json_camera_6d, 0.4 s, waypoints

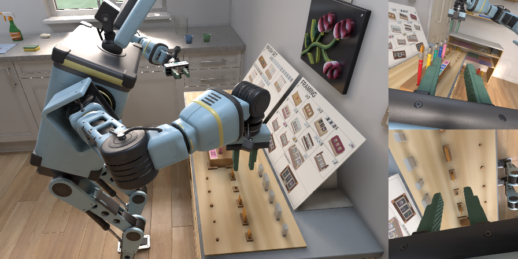R 137 99 787, 2 83 56, -100 6 -6, 33. L -51 -240 1259, 33 48 -81, -94 20 -26, 36. Base. Camera 1559, -2 -83 -55
{"right": {"position": [0.137, 0.099, 0.787], "rotation": [0.080, 0.558, -0.826, -0.997, 0.061, -0.055], "gripper": 0.033}, "left": {"position": [-0.051, -0.240, 1.259], "rotation": [-0.031, -0.853, -0.522, -0.944, 0.196, -0.265], "gripper": 0.036}, "base": [0.000, 0.000, 0.000]}

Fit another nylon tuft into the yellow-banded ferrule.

{"right": {"position": [0.151, 0.209, 0.752], "rotation": [0.079, 0.554, -0.829, -0.997, 0.061, -0.054], "gripper": 0.033}, "left": {"position": [-0.051, -0.240, 1.259], "rotation": [-0.031, -0.853, -0.521, -0.944, 0.196, -0.265], "gripper": 0.036}, "base": [0.000, 0.000, 0.000]}
